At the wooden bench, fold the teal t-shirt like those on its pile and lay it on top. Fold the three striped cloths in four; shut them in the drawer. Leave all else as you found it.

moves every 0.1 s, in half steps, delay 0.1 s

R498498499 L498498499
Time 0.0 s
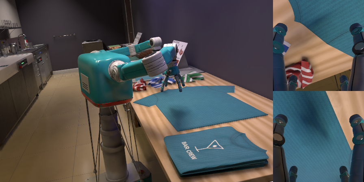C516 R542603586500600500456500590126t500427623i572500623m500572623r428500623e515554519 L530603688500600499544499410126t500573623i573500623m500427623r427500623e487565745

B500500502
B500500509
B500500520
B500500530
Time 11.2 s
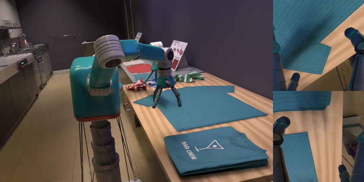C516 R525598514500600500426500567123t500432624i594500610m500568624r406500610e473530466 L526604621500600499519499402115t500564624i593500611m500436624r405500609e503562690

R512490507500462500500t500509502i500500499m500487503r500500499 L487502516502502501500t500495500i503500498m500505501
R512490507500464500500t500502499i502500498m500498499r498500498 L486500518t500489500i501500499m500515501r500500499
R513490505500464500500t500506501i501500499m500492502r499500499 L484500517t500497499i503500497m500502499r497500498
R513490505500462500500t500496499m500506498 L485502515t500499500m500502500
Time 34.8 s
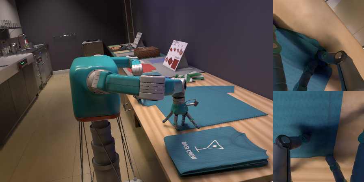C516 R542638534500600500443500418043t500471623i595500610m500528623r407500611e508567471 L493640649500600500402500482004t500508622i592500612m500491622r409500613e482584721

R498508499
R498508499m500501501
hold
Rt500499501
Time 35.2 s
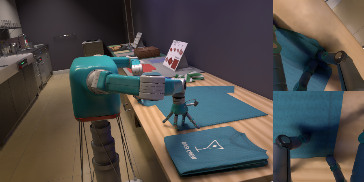C516 R542639534501600500443501418043t500472623i595500610m500529622r407500611e508567471 L493640649500600500402500482004t500508622i592500612m500491622r409500613e482584721

hold
R498508499
R500508500m500501502 Lt500502501
R499508502 Li505500496r495500496
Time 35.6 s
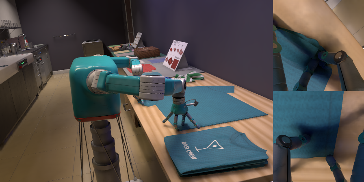C516 R542638534501600500443501418043t500472623i595500610m500529622r407500611e508567471 L493640649500600500402500482004t500508622i592500612m500491622r409500613e482584721

R501508503t500498501 Lt500503501i503500497m500499501r496500497
R501508503 Lt500502501i504500496r496500496
R501508503t500497501 Lt500498499i502500498m500504498r498500498
R503508504 Lt500494497i501500500m500509495r502500501
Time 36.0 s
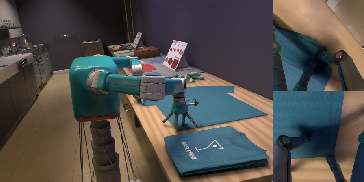C516 R542638534500600500443500418044t500473623i595500610m500530623r407500611e508567472 L493640649500600500402500482005t500509622i593500612m500491622r405500610e482584721

R502508505m500499501 L500498500t500491495i498500502m500513492r505500504
R502508505t500496501 Lt500491495i495500503m500513492
R502508505m500498501 Lt500491495i495500504m500514492r505500504
Lt500489494i495500504m500516490r505500504
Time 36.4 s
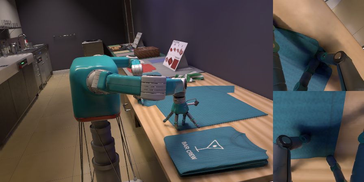C516 R543638535500600499443500418045t500472623i595500610m500530623r407500611e509568472 L493640649500600500402500482000t500506621i589500614m500493621r409500613e482584721

R502508505 Lt500488493i494500504m500517489r506500504
Rm500497500 Li496500503m500517488r506500504
R503508504 Lr506500504
R503508504 Lt500485490i499500501m500521485r506500503
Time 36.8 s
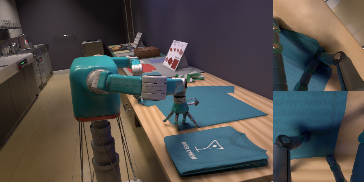C516 R543638536500600499443500418045t500471623i595500610m500530623r407500611e510568473 L493640649500600500402500482000t500506621i585500618m500493621r416500617e482584721

R503508504 Lt500477482i501500499m500531472
R502508505m500498501 Lt500476480m500533469r503500502
Li501500499m500533468r504500502
R501508503
